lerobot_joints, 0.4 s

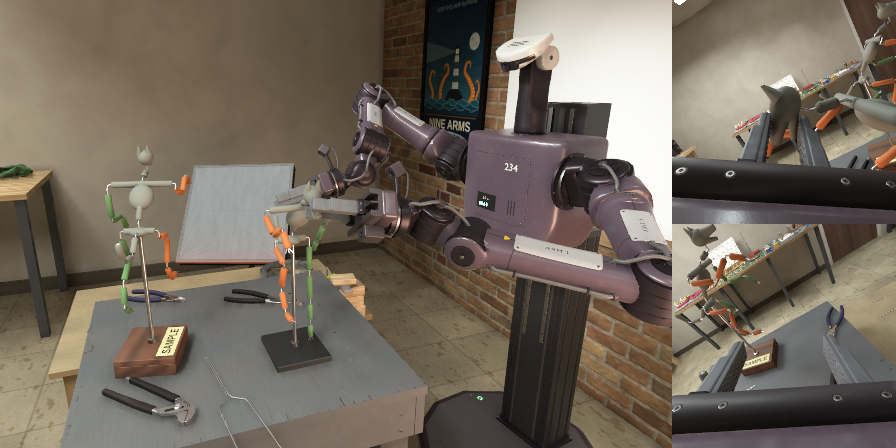R joints 137 45 -133 124 -56 -52 -167, 604 -231 1018, 95 -19 -26, -28 -88 -39, 80. L joints 61 50 -64 110 18 -38 25, 684 127 1090, 96 -22 17, -8 -82 -56, 26. Torso joints 581. Base. Camera 1003 791 1281, -45 -85 -28, -88 47 0
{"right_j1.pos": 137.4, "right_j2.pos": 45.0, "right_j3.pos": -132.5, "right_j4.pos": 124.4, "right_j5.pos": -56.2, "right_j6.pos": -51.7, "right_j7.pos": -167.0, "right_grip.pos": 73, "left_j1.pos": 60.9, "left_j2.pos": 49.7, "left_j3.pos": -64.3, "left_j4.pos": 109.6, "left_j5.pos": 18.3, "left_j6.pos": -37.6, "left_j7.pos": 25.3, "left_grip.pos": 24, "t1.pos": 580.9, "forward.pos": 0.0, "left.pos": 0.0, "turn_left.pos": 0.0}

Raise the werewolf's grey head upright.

{"right_j1.pos": 137.4, "right_j2.pos": 44.9, "right_j3.pos": -132.5, "right_j4.pos": 124.4, "right_j5.pos": -56.3, "right_j6.pos": -51.7, "right_j7.pos": -166.9, "right_grip.pos": 73, "left_j1.pos": 66.8, "left_j2.pos": 53.0, "left_j3.pos": -65.3, "left_j4.pos": 110.1, "left_j5.pos": 7.0, "left_j6.pos": -36.6, "left_j7.pos": 14.3, "left_grip.pos": 0, "t1.pos": 581.0, "forward.pos": 0.0, "left.pos": 0.0, "turn_left.pos": 0.0}
